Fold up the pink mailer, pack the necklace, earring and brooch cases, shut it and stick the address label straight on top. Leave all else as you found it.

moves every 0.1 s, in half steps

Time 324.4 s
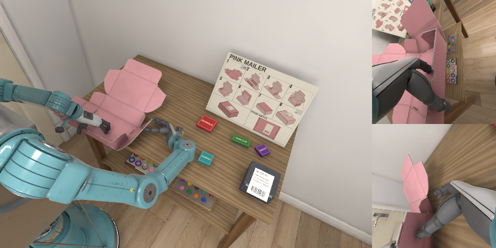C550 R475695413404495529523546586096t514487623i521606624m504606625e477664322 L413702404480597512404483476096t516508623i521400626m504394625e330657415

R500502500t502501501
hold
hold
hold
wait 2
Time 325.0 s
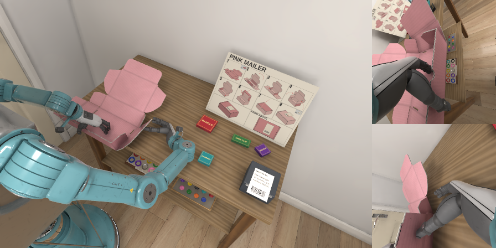C550 R475695413405495530524547585096t515488623i521606624m504606625e477664321 L413702404480597512404483476096t516508623i521400626m504394625e330657415

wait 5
Rt501501500
hold
hold
Rt501501500
hold
Rt501502500 Lt498500500
hold
Rt501502500
Rt501503500
Rt501504501 Lt499499500
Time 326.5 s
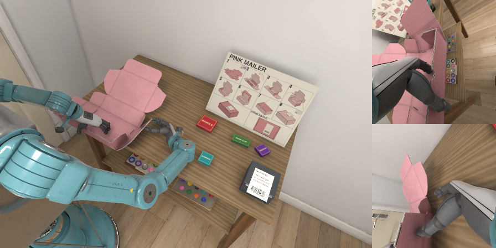C550 R475695413405495529524547585096t516491623i521606624m504606625e477664321 L413702404480597513404483476096t515508623i521400626m504394625e330657415

hold
Lt500499500
R492502506500498500500 L491514504499502510500i502511502
R474502517500496500500 L490514505500508508500
R457502527500492500500 L489514509498514508500
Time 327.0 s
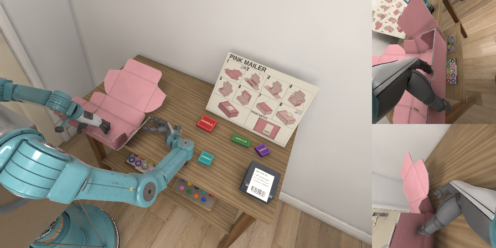C550 R472695415404495527522547586096t516492623i521606624m504606625e476664323 L413702404480597514404483479095t516507623i521400626m504394625e330657416

R450500529500490500500t500501500 L489514509498518508500t499500500i501511502
R454496522502490499500 L489516509498520508500i501511502
R465488500508490494500 L490516507500520508500
R472482481511490491500e503508468 L490516507500516508500i502510502
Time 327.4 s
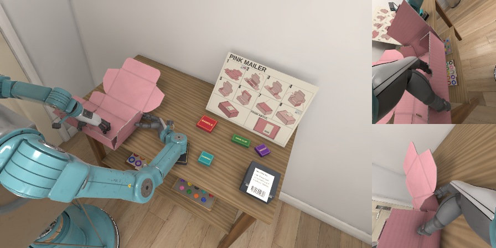C550 R463694417402497520516543589096t516493623i521607624m504606625e473665326 L412702406482597517402483492093t516507623i520404626m504394625e328655418

R475476472509494490500e508508450 L490516505
R475474470503500488500e507508440 L491516504497504510500
R472474473492508485500 Li503506501
R469476478484518483500i500497501 Lt498500500i503505501
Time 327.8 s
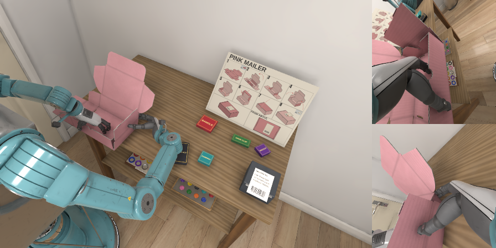C550 R458689411403507522523542588096t516493623i521607624m504608625e475666313 L412702407482597517402483494093t517507623i520405627m504394625e328654418

R468482487486526483500
R471490492490530485500 Li503504501
R476498497496530486500m500497501
R478502498499528489500t501500500i501498501 Lt497499500i503503501
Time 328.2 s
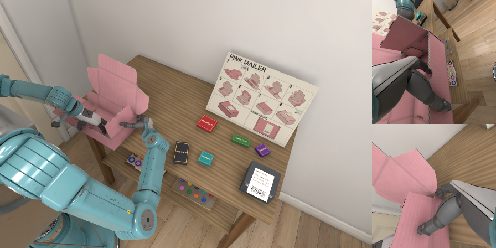C550 R454687410411519541545543578096t516494623i521606624m504609625e477665300 L412702407482597517402483494093t517508623i521405627m504394625e328654418

R480506498503526490500m500496501 Li503501500
R479510500505524489500m500495501 Li503500500
R483512501508522486500 Li503499500
R485510500507518483500t499500500m500495501 Lt497500500i503498500
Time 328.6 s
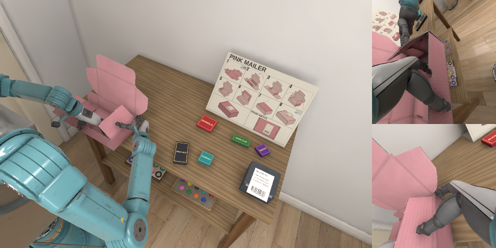C550 R451689410421525556561534571096t518493623i522606624m504608625e472668294 L412702407482597516402482494093t516507623i521405627m504394625e327654418

R488510499506516481500m500495501 Li503499500
R490512499506514479500t497501500i499498500 Li504497499
R494514498507512477500t496501500 L494516500
R496514499507508477500m499496500 Li504496499
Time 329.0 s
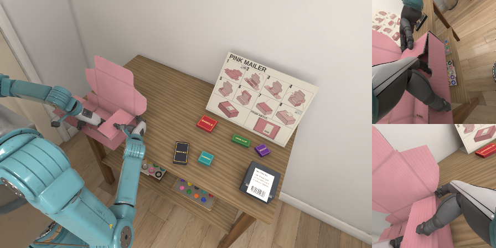C550 R450690410430533564571521567096t519493623i521605624m504605626e462673291 L412702407481597516402482494094t515508623i521403626m504394625e327654418

R498514499505506476500t495501500
R498516499504506480500t493501500
R498514499502504486500t492501500i500500501m500501500 Li503497499
Rt491501500m500503500
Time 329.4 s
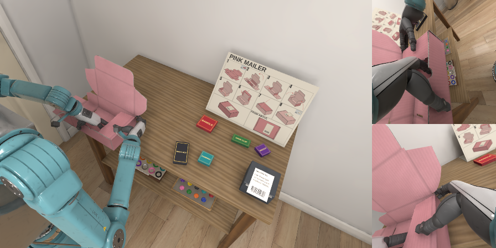C550 R450691410436538567575511566096t521493623i521605624m504603626e456674290 L411702407481597516402482494094t515508623i521403626m504394626e327654418

Rt490501500i500500499 Lm500499500
Rt489501500i500499500
Rt488501500i500499500 Li503498500
Rt488501499i500496501 Lt499499500i502499500
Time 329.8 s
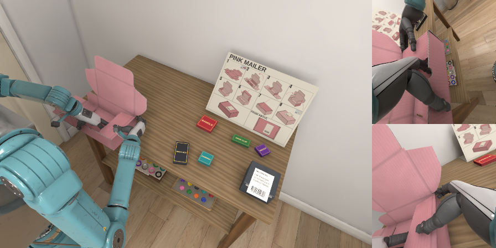C550 R450691410436538567575512566096t519494624i521605624m504606626e456674290 L411702407481597516402482494095t515508623i521402626m504394626e327654418

Rt487501499
R502512501499504498500i500494502 Li502500500
R508512502499516498500t488501499i500492503 Lm500499499
R513512500497530497500t488502499i500491503 Lt499500500i502501500
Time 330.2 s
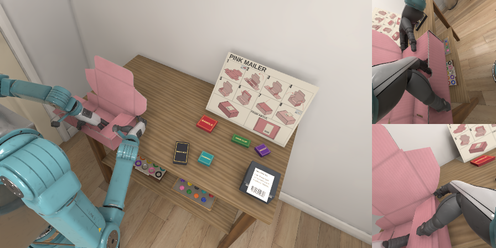C550 R451691410441538571579512560096t516490623i521599626m504606626e452676290 L411702407481597516402482494094t515507623i521402626m504395626e327654418

R512512493495536496500e393518502
R508512488491538495500t489507500i500502500m500498500e399510502 Li502502501
R501512482487536494500i500507498e402502500 Li502503501m500497499
R495512476485534495500t490509501i500505499m500495500e406496500 Li502504501
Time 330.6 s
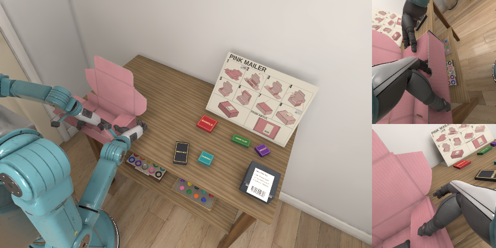C550 R452691407460544581592514538094t514493623i521600626m504604625e432678290 L412702407481597516402482494094t515508623i521403626m504394625e327654418

R492512479487526496500t491507501i500502499e430494498 Li502504501
R492512483488516497500t496504502i500498500m500498500e454494499 Lt499500500
R495510488490510497500t501500501i500499500m500501500e473496498 Li502504501m500501500
R494508492494506498500t502506500i501500500m500499500e486496498 Li502504501m500501501
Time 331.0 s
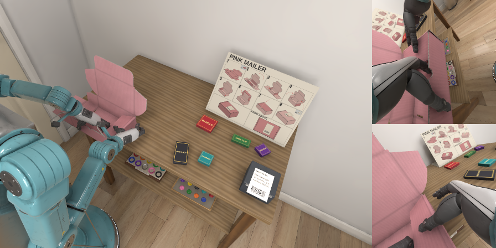C550 R451692404470550581595516526085t516499626i521596627m504602625e421677290 L412702407482597516402482494095t516508623i521403626m504393624e327654418

R493508494494506498500t501518500i500495501m500494500e491498495 Li502504501
R493508494494506500500t499522499i500491501m500492500e493498496
R495506494494506500500t499528498i499486502m501491501e494498498 Lt499499500
R497506495496506499500t499527496i500487499m500491500 Li502505501
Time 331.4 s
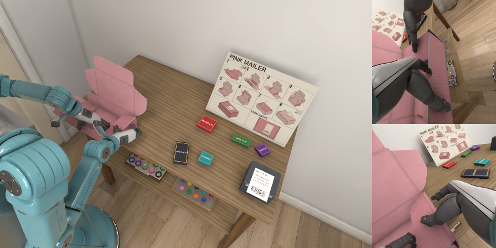C550 R449692403472552581596517522056t519517626i520583629m504593626e420676289 L412702407482597516402482494095t516508623i521403626m504393625e327654418

R500508494496504501500t499525494i500488497m500490499e499500498
R499508496494504500500t498517495i500489495m500488498e509502496
R499508496494502500500t493479500i501512497m500499500e515502498
R499506496494502500500t492483501i501505498m500493501e516502496 L494510500t499493503i501506502m500503500
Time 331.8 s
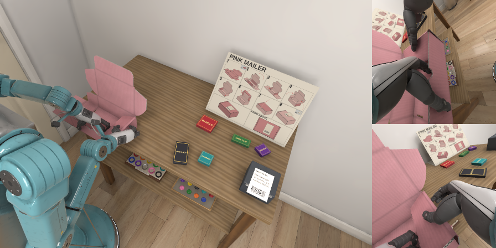C550 R447692402474554580596518519047t520520624i521580626m504584625e420676289 L412702407482597516402482494095t516508623i521403626m504393625e327654418

R497506495494500500500t490476500i501511499m500501501e516502496 L492474500498500508500t499494502i501506500m500509500
R495506496494500500500t491487498i500501500m500498500e515502498 L494436500496496505500t499496501i501509499m500512500
R495504496494500500500i500500501e515502498 L505428506494488498500t500502500i500504498m500512500
R493504496496500501500t498505500i500495500m500499499e513502500 L511450505488478492500t500504499i500504498m500512500
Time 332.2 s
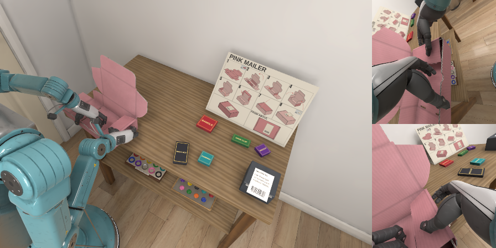C550 R446692401474556578596520518066t514502623i521585625m504582625e423677289 L411691407481597512402482489081t515505625i522412626m504406625e329651421

Rt501512501i500493500m500497500e509500498 L514468508484470489500i500508500m500512500
L516476509482468489500i500511500m500512500
Rt500511500 L516480509483468487500i500512500m500512500
Rt499508500 L516482509483466487500i500512500m500512500
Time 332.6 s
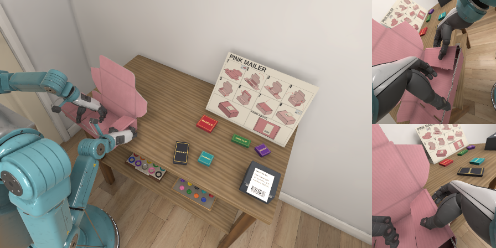C550 R446692401473557578596520518057t517509624i521583625m504579625e424677288 L415686408489599495406488468070t515507624i521424626m504421626e329652420

Rm500499500 L516482511483466487500i500513500m500512500
Rt499507500i500494500m500498500 L516484509483468487500i500512500m500512500
L516486509484468485500i500507500m500511500
L518490509486468483500i500504499m500506499
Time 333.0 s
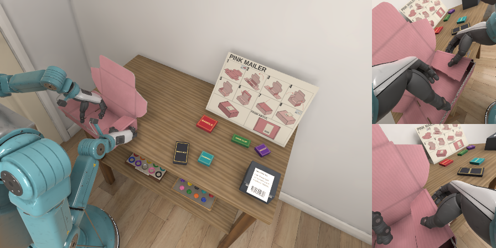C550 R446692401473557578596520518055t517511625i521583625m504578625e424677288 L419683410502598482415492447056t515507624i521436626m504435626e328655417

Rt498507500i500493500 L520494510487468482500t500497500m500501499
Ri500494500 L522498511489468482500t500483502i499510497m500503498
Rt498505500i500495500 L522500511489468480500t500497500i500501500m500502500
Rt498503500 L522502511490468478500t500495500i500499501m500502501
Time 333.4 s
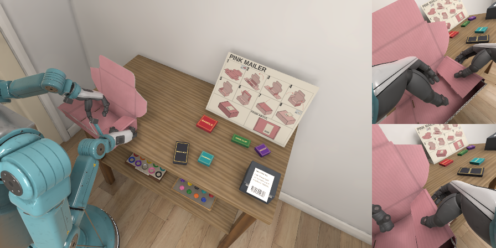C550 R446692401473557578596520518054t518511625i522582626m504577625e424677288 L424682411521595476429497429044t515498625i521441624m504438624e328659413

Rt498502500i500496500m500501500 L522504509489468480500t500495499
Ri500497500 L524504509489468480500t500491500
Rt498501500 L524504509490468478500t500490500
L522504509490468478500t500488500e503524468
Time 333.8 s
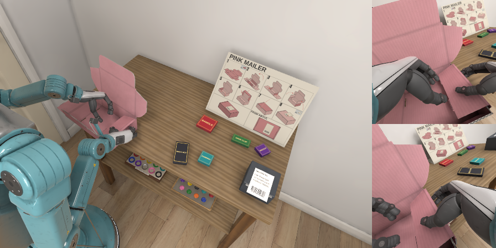C550 R446692401473557578596520518055t518510625i522582626m504578625e424677288 L430682414541588476448501415037t515490625i521438626m504438625e328665406

L523504507489468480500t500486500
L525506507491470481500t500485500
R500502500500498500500t498501500i500498500m500502500 L527514500494476486500t500485500
R498502499500494500500t497499500i500501500m500505500e526502495 L529522494495484490500t501486497i499508497m500504498
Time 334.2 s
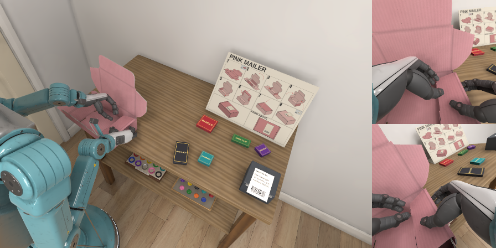C550 R446692401473556578596520519056t518510625i522582626m504579625e424677288 L436684414555581480465500406020t515473625i521438626m504438625e331670398

R498502499500494500500i500503500m500506500e538502492 L523530492t500497500i499500500m501500500
R500502500500494500500t497498499m500505500e535500494 L517536492t500496499i500501500m500501500
Ri499502500e522500496 L508538494t500488496i500505498m500503499
R501504498t496499499 L503536497t499499500i501498500m500499500
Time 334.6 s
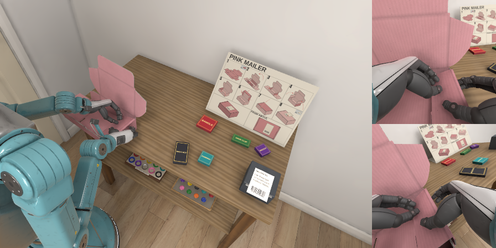C550 R446692401470556577595520522062t516508624i521585626m504585625e431677287 L439691413557580480467500406007t516463622i521443624m504441624e333672394

L500524500
R500500500 Lm500496502
Rt501500500 Lt499506502m500498501
Lt499506502
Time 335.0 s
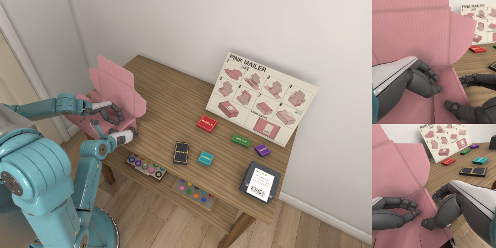C550 R446693401470557577595520522062t515508624i521585626m504585625e431677287 L439693413557580480467500406013t516465623i521438625m504437626e332672394

Lt498506502
Lt498506502
Ri501500500 Lt498506501
R500500500499500502500t500502500i501501500
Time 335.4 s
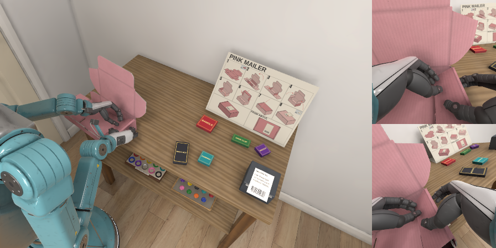C550 R446693401470556577595520522062t515508624i521586626m504585625e431677287 L439693413557580480467500406015t516468625i521438625m504437626e332672394

R506498502500498515500t500501500i501498500m500499500e534500506
R509494505498498529500t500502500i500500499e560500509
R513494504496498534500t500506500i500497500m500498500e559500513
R512494503496498536500t500507500i500497500e545500511
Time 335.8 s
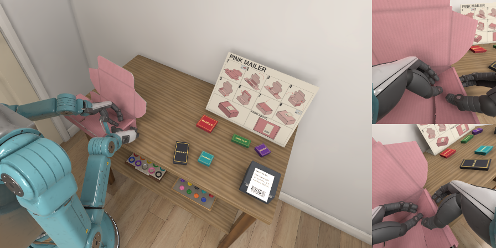C550 R447691401458551575589539523057t515512624i521584625m504584625e440677288 L439693413557580480467500406017t515470625i521438625m504437626e332672394

R512496503498496535500t500508500i500495500m500497499
R512498501499492533500t500506500m500496500
R513500500502484530500t500505500i500496500m500496500 Lt498502501
R513504500505478526500t500504500i500496500m500496500
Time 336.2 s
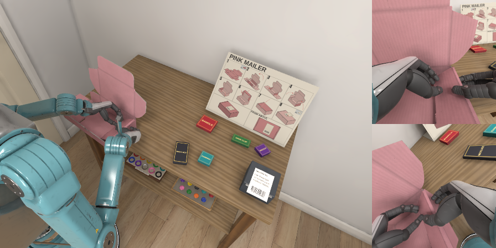C550 R449691401442539571576558530046t516519624i521581625m504580625e449676289 L439693413557580480467500406017t515470625i521438625m504437626e332672394

R515506500508476523500t500504500i500495500m500496500 Lt499502500
R513506500511476520500t500505500i500494500m500496500 Lt499502500
R509508498516482509500t499496500i500498500m500499500 Lt499501500
R503512497521490498500 L501504498t500501500
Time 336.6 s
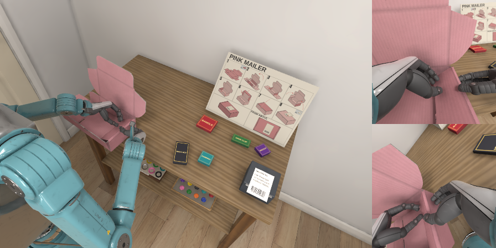C550 R451692401429526565564562546042t516520624i521577625m504576625e461672286 L439693413557580480467500406017t514470625i521438625m504437626e332672394

R499516496526494489500t499494500i500499500 L505516497
R498518493525496486500 L510528495t500501500
R497514495515500490500t496498500 L515532492
Rt493499500i500501500 L517532491t499500500
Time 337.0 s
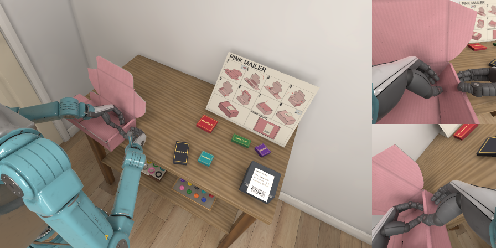C550 R451693400429521568567549555047t522515624i521576625m504577625e461671282 L441698412557580480467500406016t515469624i521438625m504437626e333673392

Rt490500500i500501500 L522528488
R496508499496498499500t489499499i500502500m500502500 L525522486
R496502499490496505500t488499499i500502500 L523516486t502503501
R494496500484494512500t487498499i500504500m500503500 L523512484t504504502e519500493
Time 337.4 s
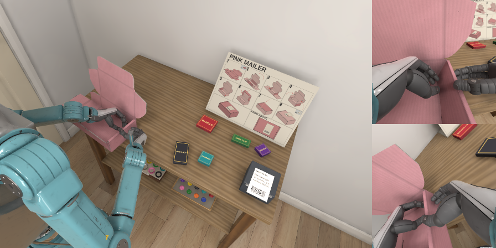C550 R452692400429522566566553553049t517514624i521578625m504578625e461670282 L444701410556580480467500406012t511465623i521439625m504437626e336673390

R491492504481492515500t487498499i500505500 L525508485t506506502e521500494
R486490504483492514500 L525506485t506506502i500499501e521500492
R486494504491492510500t496500500i500501501 L528504481t507507502e524500490
Rt504500501i500499501m500497500 L532504476t508507502
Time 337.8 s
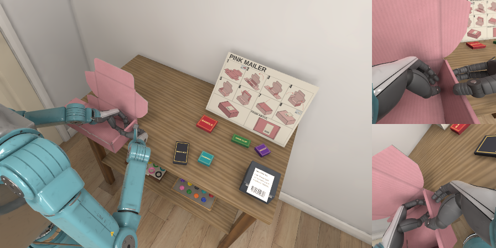C550 R453691399426524563561562549057t507513623i521584625m504584625e465669284 L447701410556581482468501405012t511466623i521439625m504438625e339673389

Rt507501501i500497501m500495500 L535504475t509507502i500498501
R477502508t507501501i500496501m500493500 L535504473t510508502i501498501
Ri500495501m500492500 Lt511508502
Ri500494501m500491500 L526504476t512509502i501498501
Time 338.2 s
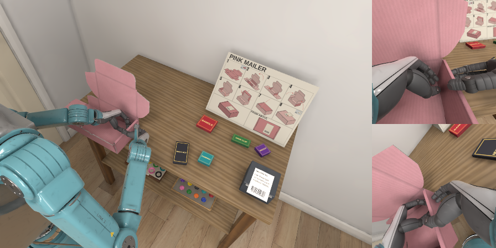C550 R454691399427525564563561548056t514514625i521584626m504585625e466669284 L449701409556581483469501405013t511466623i520439625m504438625e341673388

Ri499493501m500490500 Lt513509502i502498501
R468502509500492508500i499492500m500489499
Ri499491500m500488499 Lt514510503i502497502
Rm500487499 Lt515510503i502497502
Ri500490500 L521502479
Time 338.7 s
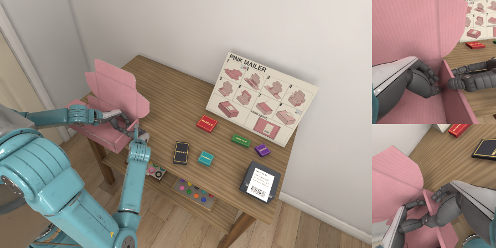C550 R454691399428525564563561548055t515514625i521583626m504584626e465669284 L449701409556581483469501405013t512466624i520439625m504438625e341673388

R466502509502488509500m501486499 L511504484t516511502i503497501m499499499
Ri500489499m501486498 L501504490
R466502511504488509500m501486498 L503504490t516512502i502496501
R468500511504488509500m500487498 Lm500497501
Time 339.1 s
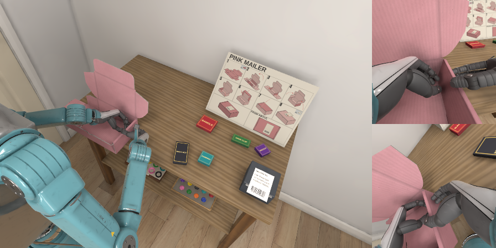C550 R454691400426524563562562549052t515514625i521580626m504580625e466669284 L446701409556581482468501405012t514467624i522439626m504440624e339674389

Ri499491499m500488498 L523502484t516512501
L531502480
Rm501489498 L538500476t516513501m500496501
L541500473i500495501
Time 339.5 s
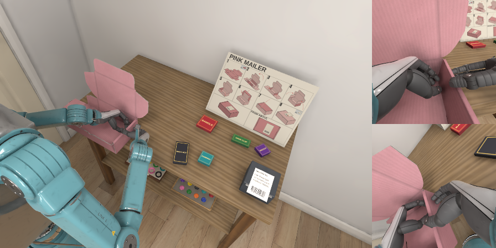C550 R454691400426524562561561550051t515514625i521580625m504579625e467669285 L448701409555581483469501405013t514468623i522439625m504439625e341674388

L537500473t517512502m500496501
L533500474i500494501
Lt519513502
Rm501489499 Lm501496501
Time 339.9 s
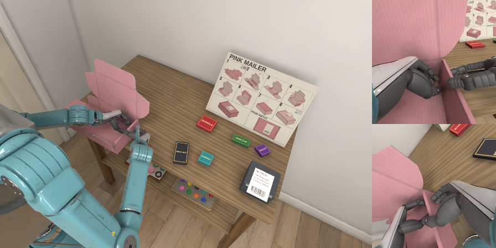C550 R455691399426524563562561549052t515514625i521580625m504580625e467669284 L449701408555582483469501405014t513467623i521439625m503438625e342673387

R459500511504490507500 L528500477t520514502
R460506509512490501500i500490500 L525500480t521514503i501494502
R459512505522490496500m501490499 L520502483m501496501
R461516505525492493500 L517502484t522515502
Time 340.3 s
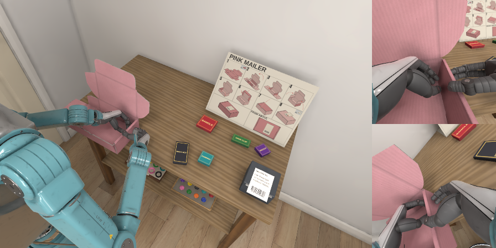C550 R455692399428522565566552555051t516513625i522580625m505578625e465669282 L449701408555581482468501405014t513466624i521436626m504437625e341673388

R462518503526494491500i499490500 L514502487t521516502
R463520504524492488500 L512502489t520517502m500497501
R466522503522492490500m500494500 L509502490i501499500
R468520503512492495500t491503499 Lt519518502i500502499
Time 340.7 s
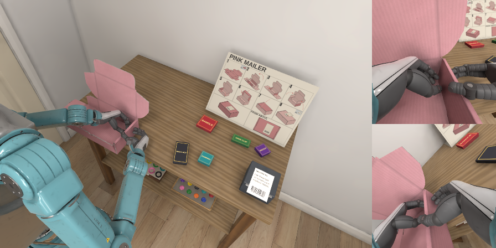C550 R454694399431518570571535561052t527511625i520580626m505575624e463669279 L448702409556581482467501405016t516466624i522433627m505437626e340674388

Rt489504499m500497501 Lt518518502i499504499
Rt484505499m499498501 Lt517518502i499504499m499497500
Rt482506499m499499501 Lt516519502
R470514504500490500500t481506499m499500502 Lt515519502m499498500
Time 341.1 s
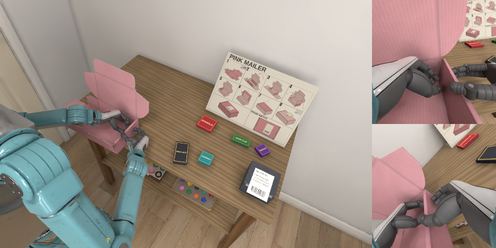C550 R454694399431518570571535561052t526511624i520580626m505575624e463668279 L448702409556581482467501405014t516466624i521437626m505438625e340674388

R470516504502490499500t479507499m499501502
R470520504505492497500t478507499i501491499m499502503 Lt514520503m499497501
R468522503507492496500t476508499m499503503 Lt513520503
R468522503507490496500t474509498m500504503 Lm499496501
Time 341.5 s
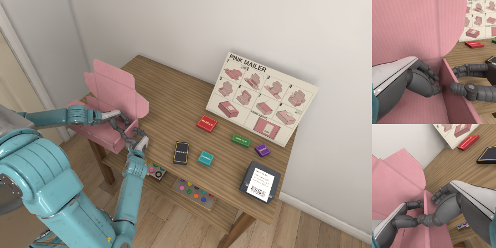C550 R454694399431516571572532562051t527511624i520579626m503575624e464668279 L448702409556581482467501405014t515466624i521437625m504438626e340674388

R468524503506490495500t472509498i501492499m500505503 Lt512521502
R470526504506490493500i501493499m500506503 Lt512521502
Rt471510497m500507503 Lt511522502
Rt470510497i501494499m501508503
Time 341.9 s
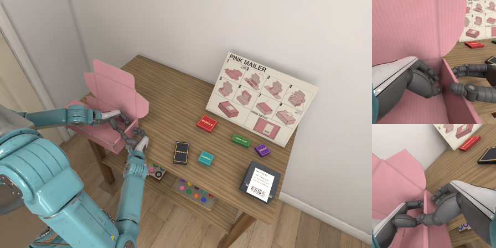C550 R454694399431515571571529564051t529511624i521578625m503575624e467666279 L448702409556581482467501405016t515469624i521437625m504438626e340673388

R468524503501492496500m501509503 Lt511520502m500496500
Rt469511497i501495499m501510503 Lt510519502
Rt468511497m501510503
R469522506499490498500 L511502491e506498502
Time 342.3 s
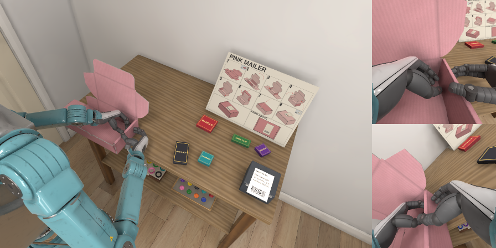C550 R454694399431515571571530563054t529512624i521579625m505582626e466667279 L448702408556581482468501405016t514469624i521437625m504438625e340674388

R469516507488490505500t467511496i501495500m500506502 L506502493e501498504
R470508510478488512500t467511496m500503501 L503502497t510518503e497500503
R469502512472488517500t483505499i500498500m499498498 Lt509516503
R472498511472488519500t493508499i499495500m499494497 L512500495
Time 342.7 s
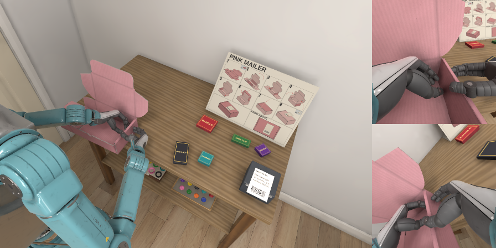C550 R453692399428519567566548558055t515514624i522580624m504587626e462670281 L447701409556581481468501405021t515474625i521437625m504439625e339674389

R474494511471488521500t499514499i499490500m500491498 L522500490t508511501
R474490511473488521500t502517497i498486499m500491498 L529500486t508510501m501495501
R474494509483490514500t502511498i498488499m500493499 L535500481t509509501
R473498507493490508500t501503499m500492499 L538500478t509508501
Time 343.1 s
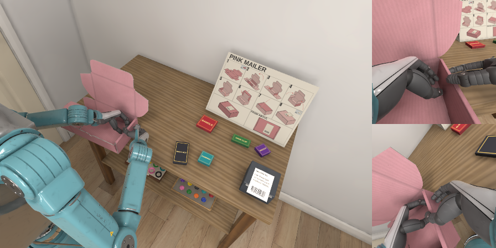C550 R454691400425522563561561550041t516527622i522581625m504584625e465670285 L449701408556581482469500405021t513474625i520438625m504439625e341674388

R469502506t500497501i499489500m500493500 L533500479t510506501m501494502
Rt500495501i499491500m500494500 L529500479t510505501
Rt499492501i499495500 Lt511504501
Rt499489501i499498500m500495500 Lt511503501
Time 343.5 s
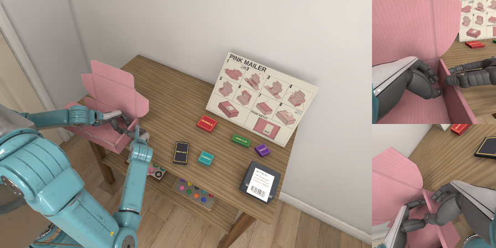C550 R454691400426523563561561550047t515521623i522582625m504585625e465669285 L449701408555581482469500405022t512473625i520437625m504437626e342673387

R464504508502490507500m500494500 Lt511502501
R467510507511492499500t500494501i499496501m500493501 L522500483t511501501i502501500m500497500
R468518503519494493500i499495501m500491501 L518502487t512500501
R468522501524494490500i499494501m500490501 L516502488m500498500
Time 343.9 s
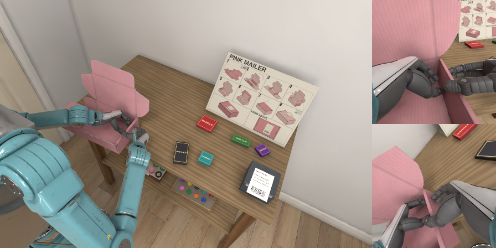C550 R454692399428522566566551555055t515514624i522583626m504584625e463670282 L449701408556581482468501405021t513472625i520436625m505436626e342673388

R470524502524494490500 L514502489t511499500i503503500m500498500
R470524502524494490500i498493500m500491501 L511502491t511499500
R470524502519494491500m500491501 L509502492t510498499m499499500
R472522502509492496500t494502500 L510502493t509497499i501504500
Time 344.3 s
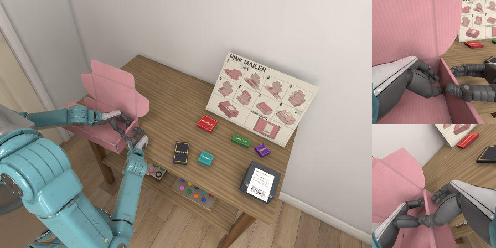C550 R454694399431518570571535561054t524511625i520580626m505580625e461669279 L448702408556581482468501405021t516472625i522436626m504436625e341674388

R472518502502492501500i500494500m499493501
Rt489504500 Lt507496499i500505499m499500500
Rt488505499i500495499 Li500505499
Rt486506499 Lt506496499
R470518504502492501500t485506499 Lt506495499
